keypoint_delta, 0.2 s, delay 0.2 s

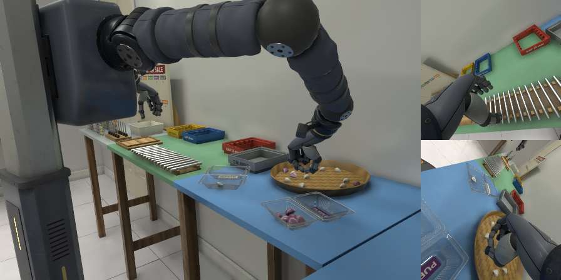R 242 292 840, 17 98 13, -57 -1 82, 0, tips 18 39 106, 19 53 108, 6 43 72, -10 40 65, -21 39 58. L -245 167 1282, 0 100 0, -65 0 -76, 60, tips 15 -10 124, 21 -84 125, 4 -84 125, -12 -85 122, -27 -87 109. Camera 352, -1 22 98, 100 5 0

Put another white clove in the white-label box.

R514499579495504482459504500t500485502i498517500m500500502r500500501l500500502 L501500501t500500500i500500500m500500500r500500500
